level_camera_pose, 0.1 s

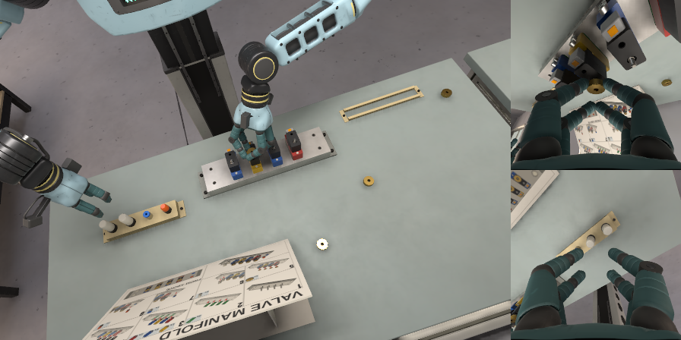R -454 592 229, 0 100 0, -94 0 35, 33, tips 18 -24 131, 19 25 131, -19 25 131, -19 -24 131. L -102 641 361, -20 88 -43, 90 -1 -44, 17, tips 19 16 130, 19 -17 131, -19 -7 128, -19 6 127. Base. Camera 763, -12 89 43, 99 14 0
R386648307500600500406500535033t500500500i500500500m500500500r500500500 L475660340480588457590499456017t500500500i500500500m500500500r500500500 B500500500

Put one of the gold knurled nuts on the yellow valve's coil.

R387648307i500499500 L474660341457588477547500412000t500492497i500513495m500502499r500497499
